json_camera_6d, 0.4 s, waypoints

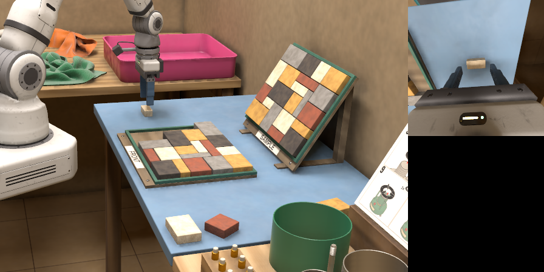R -168 -114 1912, -4 93 36, -32 -36 88, 65. Camera 661, 5 -93 -37
{"arm": {"position": [-0.168, -0.114, 1.912], "rotation": [-0.948, 0.078, -0.310, -0.316, -0.356, 0.879], "gripper": 0.065}}

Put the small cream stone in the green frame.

{"arm": {"position": [-0.170, -0.081, 1.926], "rotation": [-0.948, 0.078, -0.309, -0.315, -0.371, 0.874], "gripper": 0.065}}
